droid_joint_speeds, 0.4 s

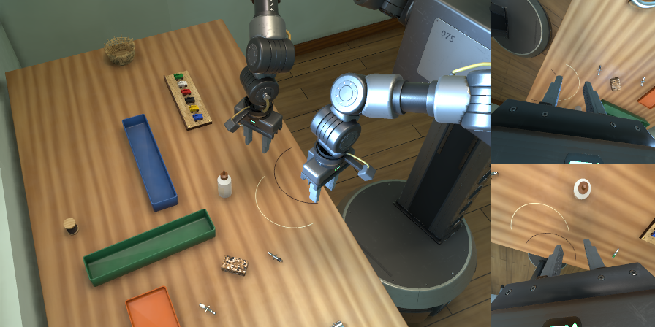R joints 116 28 -125 103 -64 17 -36, 534 -243 148, 0 0 -100, 31 -95 0, 40. L joints 121 -7 -122 84 -57 34 95, 532 -12 204, 0 0 -100, 100 6 0, 40. Torso joints 681. Base. Camera 1059 392 1142, -37 -48 -79, -79 61 0

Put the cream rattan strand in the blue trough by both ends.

[-0.12, -0.04, -0.01, -0.02, 0.05, -0.10, 0.03, 0.63, -0.17, -0.12, -0.15, -0.06, 0.16, -0.11, -1.40, 0.63, 0.002, 0.000, 0.000, 0.000]
